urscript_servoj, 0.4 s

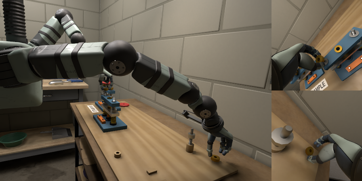R joints 106 36 21 50 12 -20 -39, 666 -459 44, 0 0 -100, 99 -13 0, 43, tips 13 12 105, 20 67 106, 5 67 106, -8 34 55. L joints 147 13 57 130 56 2 21, 428 61 186, 0 0 -100, -100 0 0, 22, tips 13 -21 105, 20 -56 105, 5 -56 105, -8 -36 47. Torso joints 737. Base. Camera 146 -787 353, 47 86 -19, 88 -47 6
servoj([1.8558, 0.6309, 0.3665, 0.8642, 0.2152, -0.3493, -0.6831]) # right
rq_move(120) # right
set_thumb([0.013, 0.012, 0.105]) # right
set_index([0.020, 0.067, 0.106]) # right
set_middle([0.005, 0.067, 0.106]) # right
set_ring([-0.008, 0.034, 0.055]) # right
servoj([2.5650, 0.2261, 0.9942, 2.2667, 0.9797, 0.0364, 0.3601]) # left
rq_move(186) # left
set_thumb([0.013, -0.021, 0.105]) # left
set_index([0.020, -0.056, 0.105]) # left
set_middle([0.005, -0.056, 0.105]) # left
set_ring([-0.008, -0.036, 0.047]) # left
set_torso([0.737])
set_base([0.000, 0.000, 0.0000])

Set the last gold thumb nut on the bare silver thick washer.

servoj([1.8562, 0.6314, 0.3665, 0.8651, 0.2150, -0.3488, -0.6834]) # right
rq_move(121) # right
set_middle([0.006, 0.067, 0.106]) # right
set_ring([-0.008, 0.034, 0.056]) # right
servoj([2.5403, 0.2314, 0.9792, 2.2800, 0.9663, 0.0778, 0.3710]) # left
rq_move(232) # left
set_thumb([0.014, -0.036, 0.101]) # left
set_index([0.019, -0.049, 0.104]) # left
set_middle([0.005, -0.050, 0.103]) # left
